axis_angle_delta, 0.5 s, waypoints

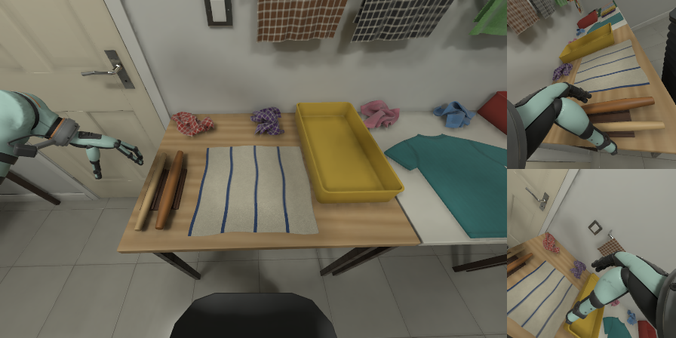R 404 43 551, 0 0 -100, 100 0 0, 81, tips 13 -10 103, 18 89 104, 3 90 105. L 458 355 160, -25 -10 -96, -53 84 5, 81, tips 13 10 103, 18 -89 104, 3 -90 105. Base. Head 0 43. Camera 152 2 542, 62 0 -78, 0 -100 0

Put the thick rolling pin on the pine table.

left position: 3.0 -7.8 -3.8; rotation: 0.04 -0.46 -0.89 32.6
base: -0.1 0.0 0.0
